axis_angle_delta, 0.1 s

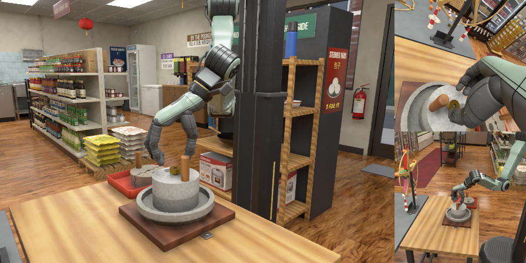R 462 391 162, 0 0 -100, 94 -34 0, 42, tips 20 26 148, 27 87 150, 5 87 150, -16 87 145. Camera 712 1005 371, -45 -87 -21, -89 46 0

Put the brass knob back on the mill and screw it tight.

position: 0.0 0.0 1.7; rotation: 0.59 -0.81 0.00 1.7; gripper: 4.6; thumb: 0.0 -0.3 0.0; index: 0.0 0.3 0.0; middle: 0.0 0.3 0.0; ring: 0.0 0.3 0.0
